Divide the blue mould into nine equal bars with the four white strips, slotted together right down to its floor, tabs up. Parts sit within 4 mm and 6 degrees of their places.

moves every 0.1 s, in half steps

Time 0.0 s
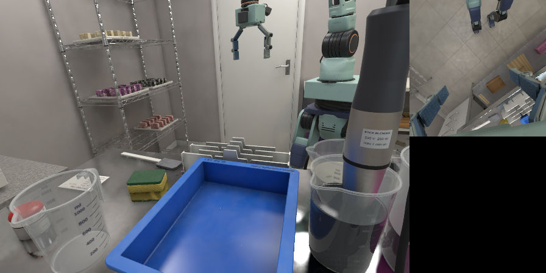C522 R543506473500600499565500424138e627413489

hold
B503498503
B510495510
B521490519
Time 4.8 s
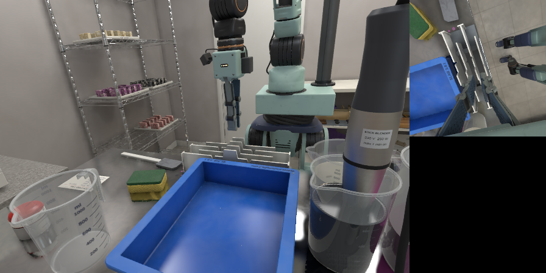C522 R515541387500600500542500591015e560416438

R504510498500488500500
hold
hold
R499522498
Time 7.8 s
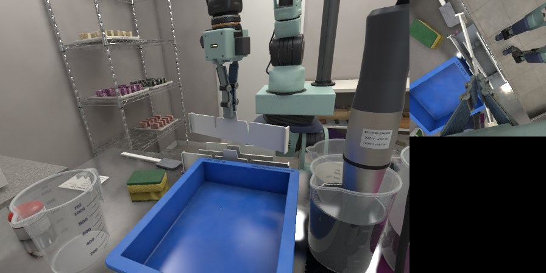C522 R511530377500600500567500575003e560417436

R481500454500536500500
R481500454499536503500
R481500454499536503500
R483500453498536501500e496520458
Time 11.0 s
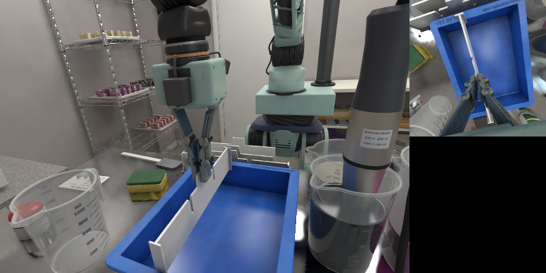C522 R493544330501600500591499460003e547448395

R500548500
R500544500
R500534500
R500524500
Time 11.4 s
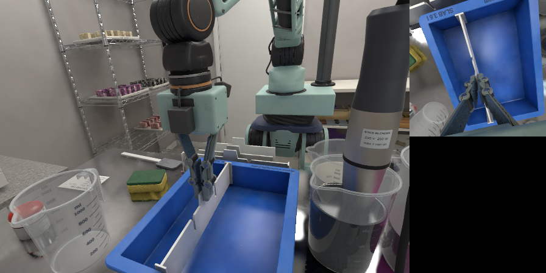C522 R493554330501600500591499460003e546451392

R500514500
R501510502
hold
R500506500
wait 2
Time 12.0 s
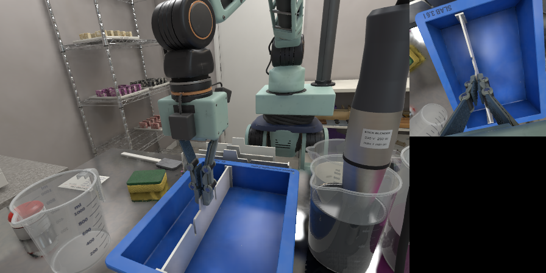C522 R493555330501600499591499460003e545452392

R500500500
hold
hold
hold
R500500500500500500510
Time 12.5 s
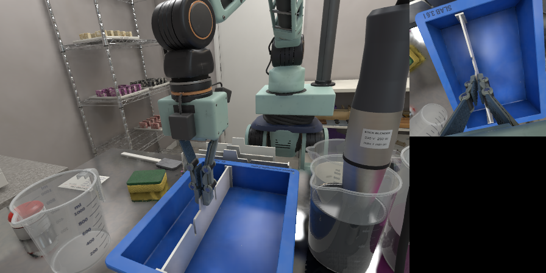C522 R493555330501600499591499460003e546452392

R500500500500500500509
hold
hold
R500492500
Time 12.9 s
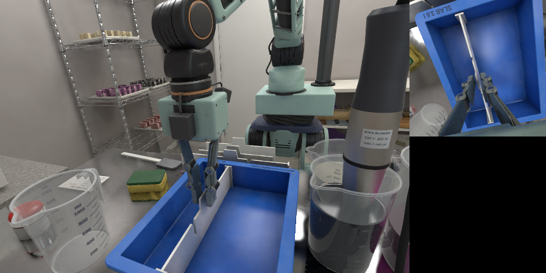C522 R493555330501600499591499460015e546452392

R501468502500496500500
R503452505500490500500
R506456513500478500500
R507472521500468500500
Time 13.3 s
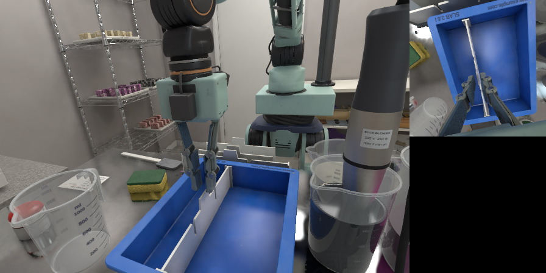C522 R494547332501600499595499468015e547447395

R511482528500464500500
R512488532500464500500
R513492534502464499500
R512494534502464499500
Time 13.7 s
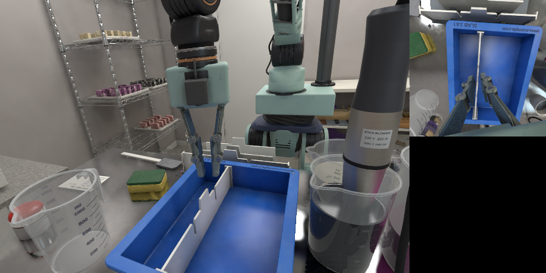C522 R497544338500600499600500495015e548440401

R513496534500464500500
R512498534500466500500
R512500534502464499500
R512500534502464499500
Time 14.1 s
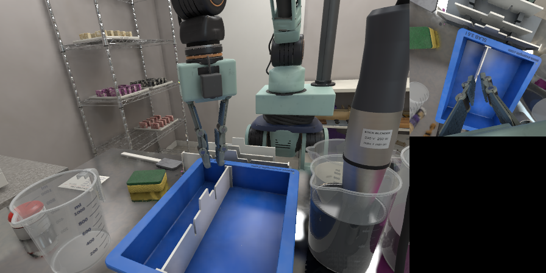C522 R499544346500600499598500522015e548435407

R513500534502464499500
R514498535500466500500
R513500534500466500500
R513500534502466499500
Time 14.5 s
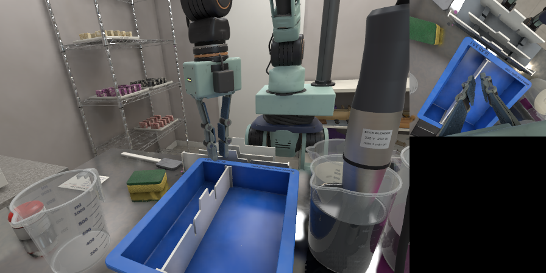C522 R502544353500600499588500547015e549430413

R512500534502464499500
R512500536502464499500
R514500535500464500500
R513500534500464500500
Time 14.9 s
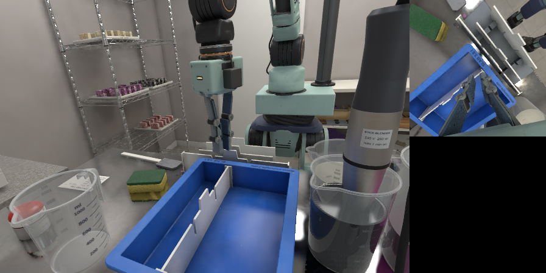C522 R505544361500600500572500569015e550426419

R513500534502464499500
R512500534502466499500
R512500536500466500500
R513498534500468500500
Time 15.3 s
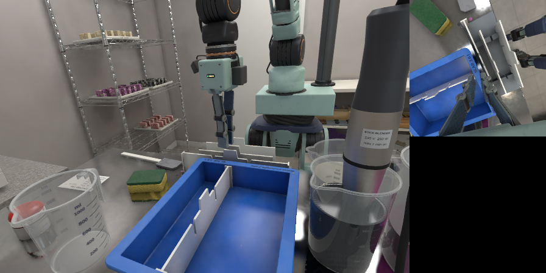C522 R508544368499600500551500586015e551423425

R512498532502474499500
R509502524502484499500
R503500512
R502500504500498500500
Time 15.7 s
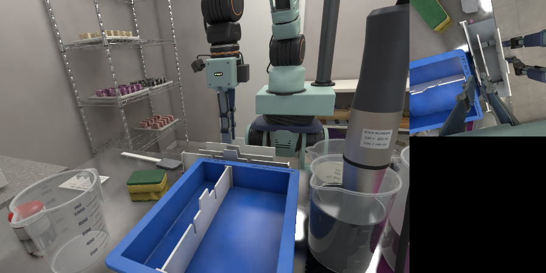C522 R510544374499600500539500592015e552421429

hold
hold
R500516500
R500532500
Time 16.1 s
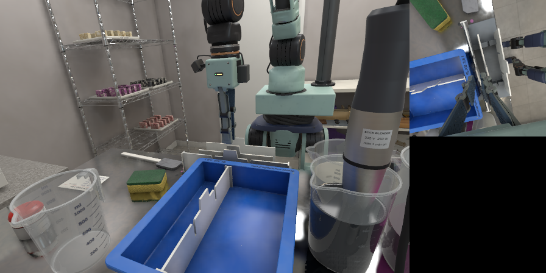C522 R510544374499600500539500592015e552421428

R500538500499500498500
R500534500e493512479
R500530500
R502522499
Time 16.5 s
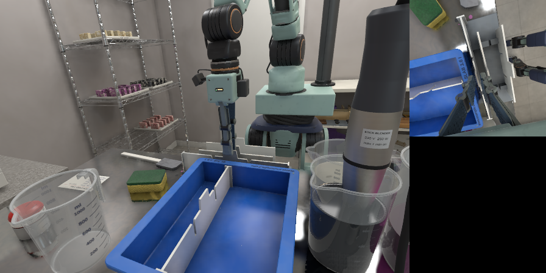C522 R510553374500600500539500592015e550424424

R500512500
hold
hold
R500498500500500500485
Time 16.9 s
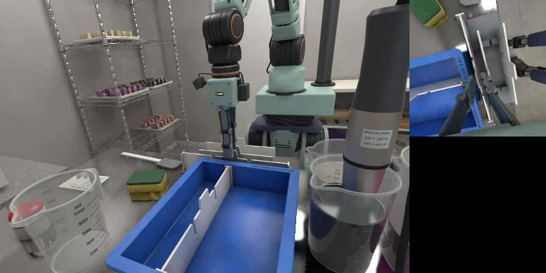C522 R510554374500600500539500592015e549424423

hold
hold
hold
hold
